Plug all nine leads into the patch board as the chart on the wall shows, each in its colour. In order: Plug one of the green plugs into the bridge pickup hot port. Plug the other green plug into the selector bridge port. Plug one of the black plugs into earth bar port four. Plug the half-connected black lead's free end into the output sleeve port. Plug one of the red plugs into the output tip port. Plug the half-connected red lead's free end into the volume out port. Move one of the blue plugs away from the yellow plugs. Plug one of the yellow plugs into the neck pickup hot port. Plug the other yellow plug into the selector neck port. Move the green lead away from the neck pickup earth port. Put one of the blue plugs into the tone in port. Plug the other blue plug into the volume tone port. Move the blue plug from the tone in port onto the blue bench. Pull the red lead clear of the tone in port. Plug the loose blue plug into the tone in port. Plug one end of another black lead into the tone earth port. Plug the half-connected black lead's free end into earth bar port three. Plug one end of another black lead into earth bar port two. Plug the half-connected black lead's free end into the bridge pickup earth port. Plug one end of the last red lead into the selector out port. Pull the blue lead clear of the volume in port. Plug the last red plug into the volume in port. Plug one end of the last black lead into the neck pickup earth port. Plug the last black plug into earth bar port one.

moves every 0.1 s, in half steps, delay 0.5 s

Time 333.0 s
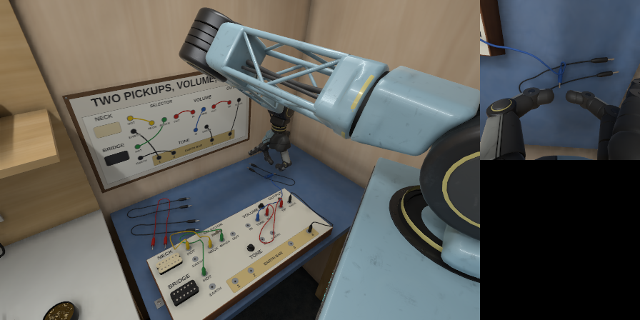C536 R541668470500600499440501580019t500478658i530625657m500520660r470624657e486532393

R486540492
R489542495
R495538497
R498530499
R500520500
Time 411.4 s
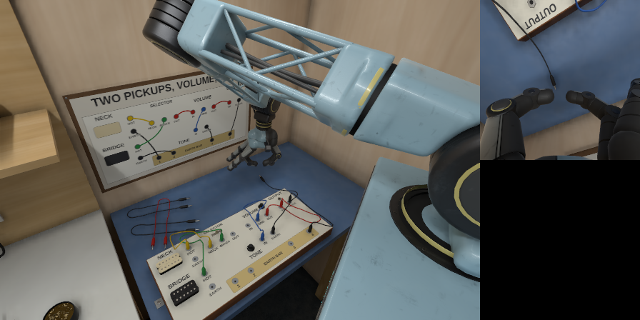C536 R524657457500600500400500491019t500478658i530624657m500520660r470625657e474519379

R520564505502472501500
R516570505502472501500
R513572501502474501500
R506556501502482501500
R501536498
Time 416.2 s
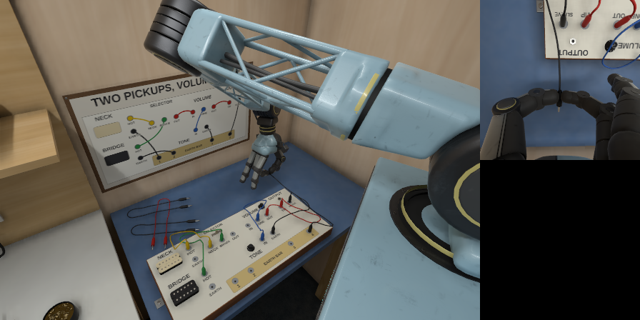C536 R533656442513597480419499442002t500486656i530595675m500512659r470606672e471521375

R517486416476474474500
R518498415476474474500
R518502415477474472500
R518504415480474471500
R517508412483474471500
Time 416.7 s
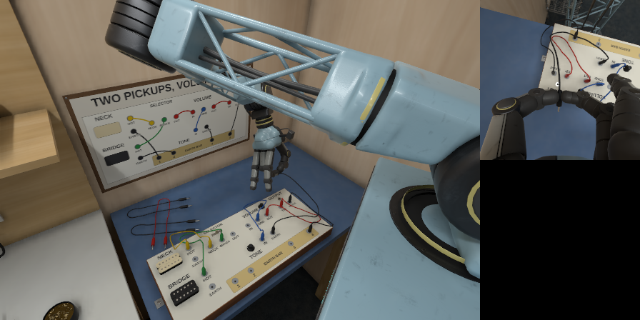C536 R538640420536587466434498425002t500486657i530595676m500512659r470606672e461519358

R516514411483474471500
R516524413485474472500
R516538418487474471500
R516554425489474469500
R513564437490474470500
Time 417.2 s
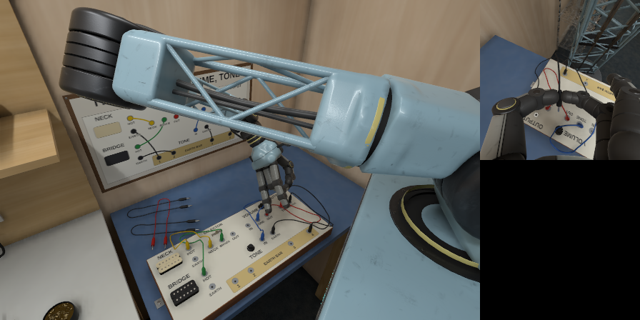C536 R543638398563569463452497412002t500486657i530594676m500512659r470606672e451531335

R510562454491478476500m500474479
R507554469494484482500
R502542485496490491500
R500528496
R500514500
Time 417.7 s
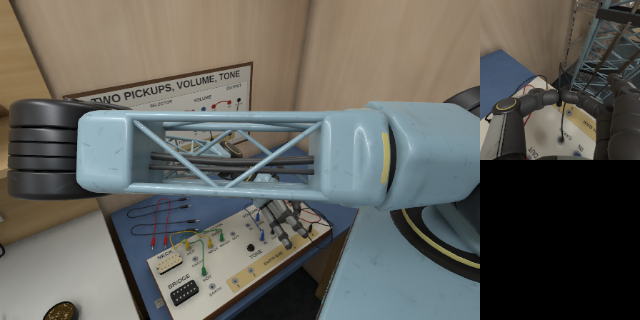C536 R547646379584548473472496404002t500486657i530594676m500512659r470606672e447548311

R500504500500500500500
R500500500
hold
hold
R497506501
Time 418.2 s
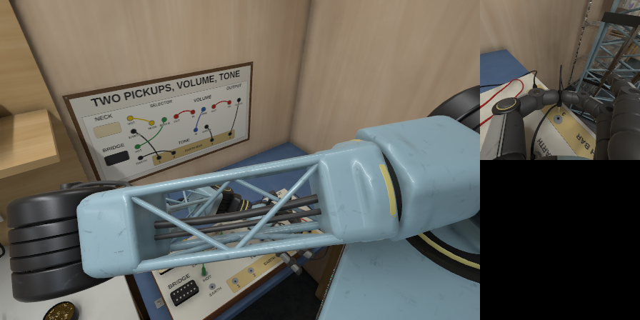C536 R549658372592534483484495401002t500486657i530594676m500512659r470606672e450566298

R490516501
R493522500
R500520500t500514492m500473478
R504514498t500517490m500474482
R503508499
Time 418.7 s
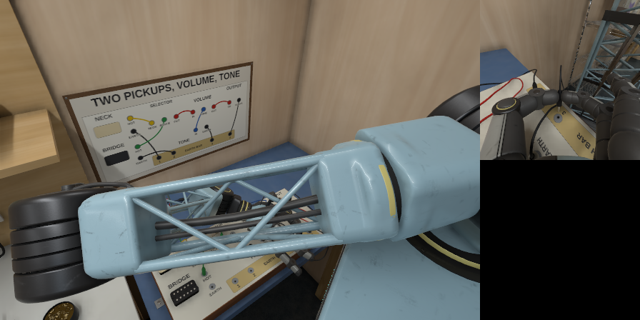C536 R549658372592534483484495401002t500486657i530594676m500512659r470606672e450566298

R503506499
hold
Rt500518489m500472481
hold
hold
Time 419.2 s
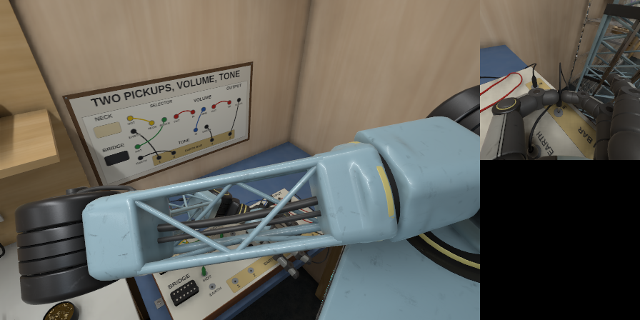C536 R548662372592535483484495401002t500486657i530594676m500512659r470606672e450568298

R496500500
R490498501499500497500
R486498500501500503500t500518488m500471479
R483498501501500510500
R481498500503502518500
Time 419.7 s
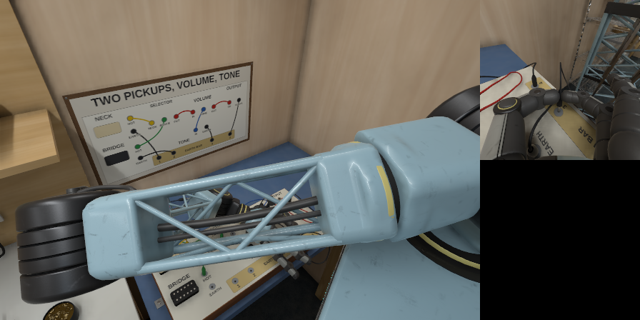C536 R548663372592536483484495401001t500487658i530594676m500512660r470606672e450568298

R483500501504502524500t500520486m500471478
R488504500504500524500
R490506501503500521500
hold
R492504502500500507500
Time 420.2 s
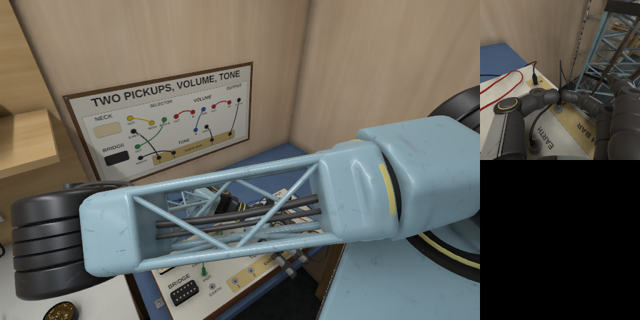C536 R546662372591539483484495401001t500487659i530594676m500511661r470606672e450565298

R493504500
hold
hold
R491506499
R491510499
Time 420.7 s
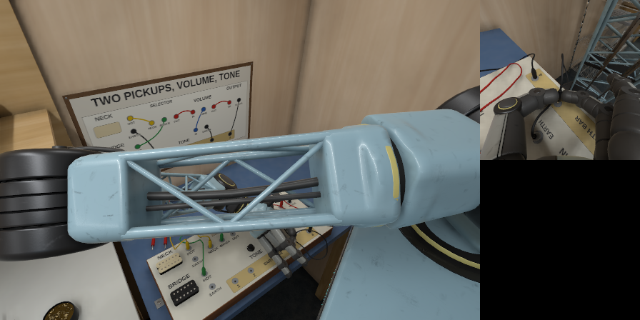C536 R544662372583553483484495401002t500486660i530594676m500512661r470606672e448554302

R491516499
R491520499498500503500
R492520497
R492524497
hold
